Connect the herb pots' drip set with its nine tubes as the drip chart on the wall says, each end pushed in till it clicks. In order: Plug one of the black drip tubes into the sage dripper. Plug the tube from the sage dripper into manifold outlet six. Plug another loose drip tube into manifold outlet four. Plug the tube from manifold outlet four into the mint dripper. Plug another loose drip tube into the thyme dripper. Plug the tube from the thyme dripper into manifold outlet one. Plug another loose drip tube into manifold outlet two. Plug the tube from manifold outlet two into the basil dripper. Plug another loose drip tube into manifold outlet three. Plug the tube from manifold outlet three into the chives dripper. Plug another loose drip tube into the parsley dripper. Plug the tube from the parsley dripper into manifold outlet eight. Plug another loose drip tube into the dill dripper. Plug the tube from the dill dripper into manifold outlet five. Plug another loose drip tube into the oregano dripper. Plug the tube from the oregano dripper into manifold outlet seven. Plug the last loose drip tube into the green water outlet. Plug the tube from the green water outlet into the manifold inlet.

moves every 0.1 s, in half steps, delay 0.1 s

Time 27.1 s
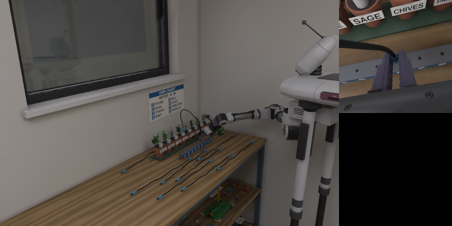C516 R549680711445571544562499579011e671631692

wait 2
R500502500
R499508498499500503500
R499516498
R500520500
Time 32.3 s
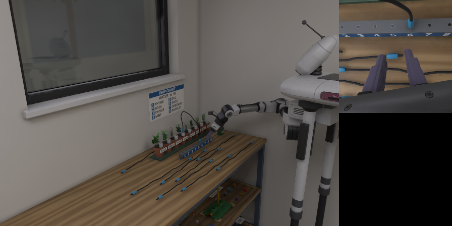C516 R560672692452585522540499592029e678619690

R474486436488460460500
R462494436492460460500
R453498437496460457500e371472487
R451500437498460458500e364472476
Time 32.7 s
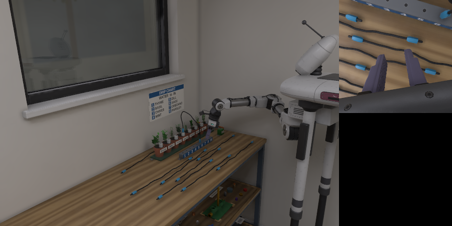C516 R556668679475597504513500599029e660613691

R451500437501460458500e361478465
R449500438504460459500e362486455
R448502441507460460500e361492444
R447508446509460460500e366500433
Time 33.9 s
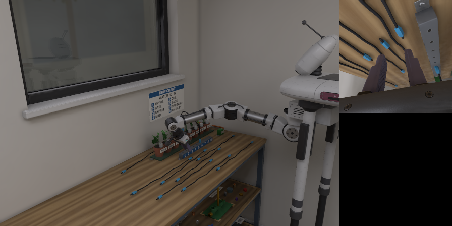C516 R525679655544581538434501575029e587614648

R501532509516480487500e489518483
R504522507510488493500e496506493
R502512503505494497500e499506498
hold
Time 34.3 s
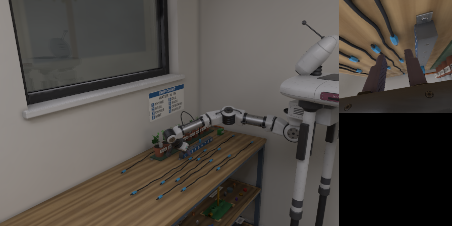C516 R525686656545571554423500564029e583619643

hold
hold
R505508504498500501497
R509518511500500500492
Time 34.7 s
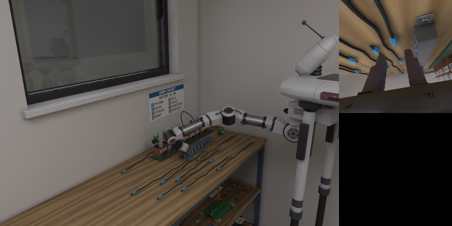C516 R525686656545571554423500563029e584619643

R518532519
R520542523501500502490
R518540524
R514532517
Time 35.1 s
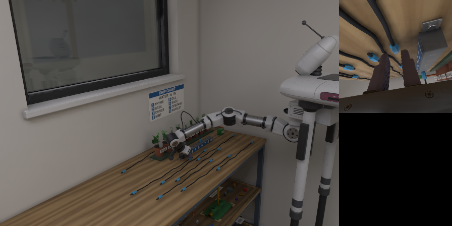C516 R528692660544571555423500563019e585621647

R509522511e504502507
R503514505
hold
R502512503499500498481
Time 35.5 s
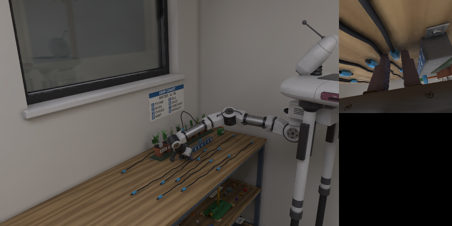C516 R529695661544571555423499563019e586622648

hold
hold
R503512505501500502500
R502508506
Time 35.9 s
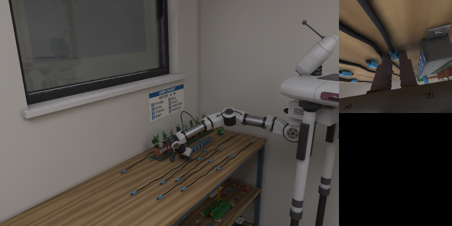C516 R529695661545571554423500564013e586622648

R503492505
R502476503
R501458502
R500456500
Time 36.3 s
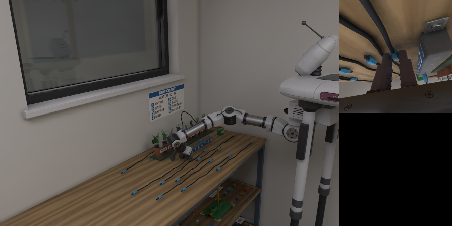C516 R530693662545571554423500564013e587621649

R500470500
hold
hold
hold
R503496501497504502500
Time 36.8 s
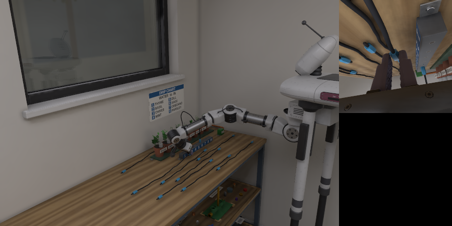C516 R530688662545571554423500564013e587618650

R506492501493510507500
R509484503487518513500
R513480501481526518500e529480536
R517474503476534526500e542470549
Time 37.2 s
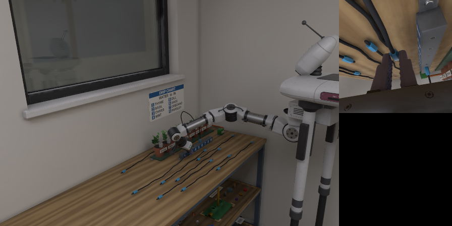C516 R531686662545575548427499568013e590616653

R519470504474538529500e557472560
R522468504476540533500e569474567
R524470503477542534500
R527472504480542538500
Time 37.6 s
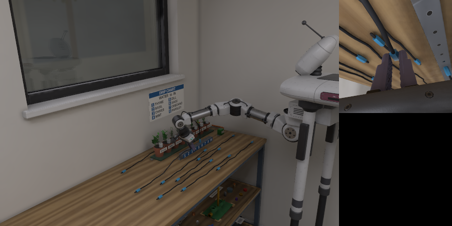C516 R534680663537590524447499585013e600611664

R528474506482542538500
R531478506485540539500
R529482507488540539500e606482554
R528488513492542542500
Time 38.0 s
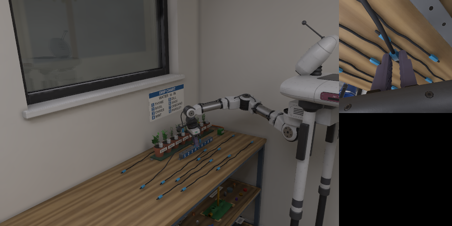C516 R540675663516599505474500596013e619607678

R525492519496542541500
R521500527499540542500
R517504532501540540500
R514508536503542541500e589498518
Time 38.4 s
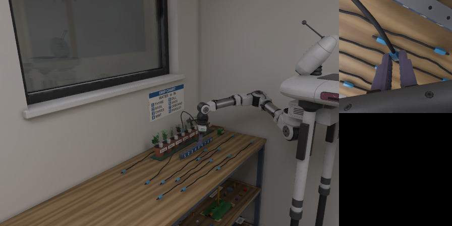C516 R545673667487599501503500600013e640605686

R513508537506542542500
R513508537511540541500
R512508535514540539500
R512510535517540537500
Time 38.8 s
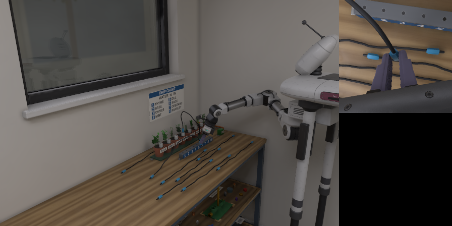C516 R547674674461591512531500595013e657605689

R507510536518538534500
R497508538514532529500
R486510541513526523500e494530506
R470512542510518515500e476526504
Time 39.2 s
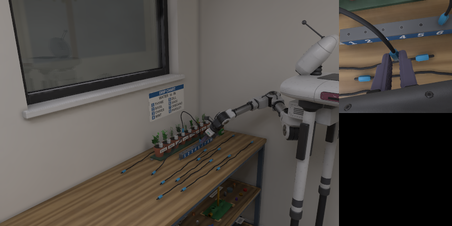C516 R549676681447578534555501584013e663609690

R458514542506510508500e465520502
R455512540502504503500
R458512535
R469508526
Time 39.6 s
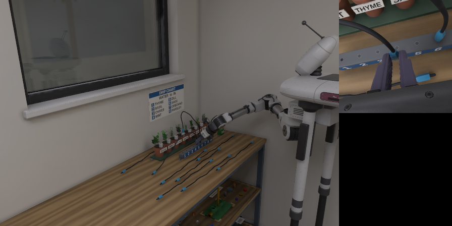C516 R541679690445572542562501579013e658613690

R479506516
R490502507
hold
hold
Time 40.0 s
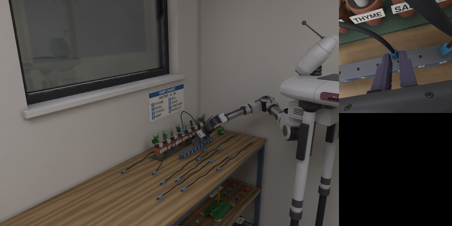C516 R536680693445572542562501579013e654615691

hold
hold
hold
hold
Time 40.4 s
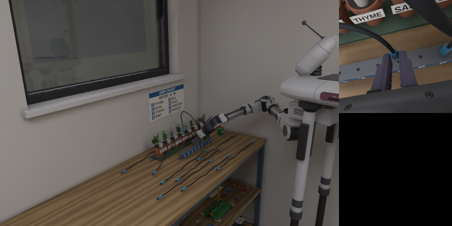C516 R537680694445572542562501579013e654615691

hold
R500506500
R503514501501500502500
R503520501
